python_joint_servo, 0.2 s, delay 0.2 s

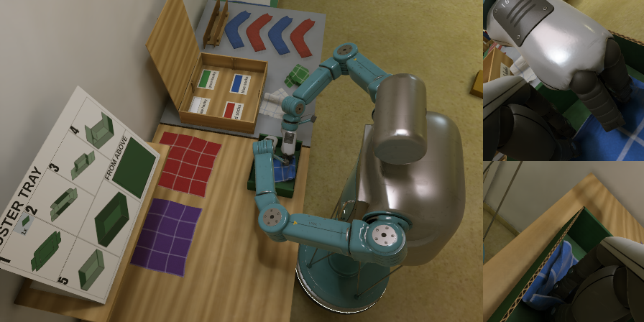R joints 71 61 -87 119 93 -48 -45, 374 -163 26, 0 1 -100, -3 100 1, 0, tips 14 34 125, 22 48 125, 2 50 125. L joints 77 -1 -88 74 78 -49 -18, 445 -160 27, 0 -2 -100, -2 100 -2, 0, tips 16 -38 124, 19 -53 126, 5 -52 125. Torso joints 252. Base. Camera 358 618 1256, 13 -50 -85, -97 -25 0
right.servo_j([1.246, 1.061, -1.512, 2.069, 1.626, -0.832, -0.778])
right.gripper.move(0.000)
right.move_thumb(0.014, 0.034, 0.125)
right.move_index(0.022, 0.048, 0.125)
right.move_middle(0.002, 0.050, 0.125)
left.servo_j([1.339, -0.012, -1.532, 1.288, 1.361, -0.861, -0.319])
left.gripper.move(0.000)
left.move_thumb(0.016, -0.038, 0.124)
left.move_index(0.019, -0.053, 0.126)
left.move_middle(0.005, -0.052, 0.125)
torso.move(0.252)
base.move(0.000, 0.000, 0.000)

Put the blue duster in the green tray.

right.servo_j([1.250, 1.065, -1.508, 2.076, 1.627, -0.837, -0.772])
right.gripper.move(0.031)
right.move_thumb(0.015, 0.024, 0.125)
right.move_index(0.020, 0.071, 0.125)
right.move_middle(0.005, 0.070, 0.125)
left.servo_j([1.343, -0.013, -1.527, 1.287, 1.364, -0.865, -0.320])
left.gripper.move(0.033)
left.move_thumb(0.015, -0.024, 0.124)
left.move_index(0.021, -0.071, 0.125)
left.move_middle(0.004, -0.071, 0.125)
